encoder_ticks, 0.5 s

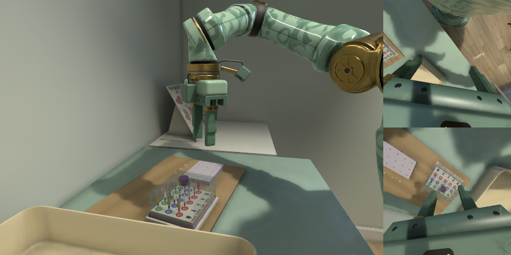R joints -4 116 13 124 135 -87 64, 394 -369 197, 0 0 -100, 1 100 0, 50. L joints 134 13 -81 119 -88 107 -106, 285 1 319, 0 0 -100, 0 100 0, 110. Torso joints 251. Base. Camera 611 65 335, -39 -89 -24, -92 40 0
2007,3366,2196,3464,3579,1058,2775,50,3572,2194,1128,3399,1041,3264,841,110,251,0,0,2048

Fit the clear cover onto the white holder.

done
